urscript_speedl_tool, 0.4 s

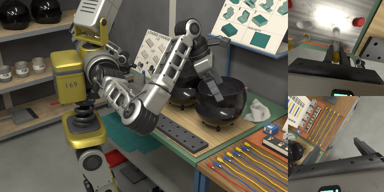R 224 468 931, 49 87 -9, -19 0 -98, 110. L -122 881 1728, 0 100 1, 60 0 -80, 19. Base. Camera 954, -1 47 88, 100 2 0

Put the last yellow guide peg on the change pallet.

speedl(in_tool([0.000, 0.000, 0.000, 0.00, 0.00, 0.00]), a=5) # right
rq_move(0) # right
speedl(in_tool([0.000, 0.000, 0.000, 0.00, 0.00, 0.00]), a=5) # left
rq_move(172) # left
set_base([0.000, 0.000, 0.000])
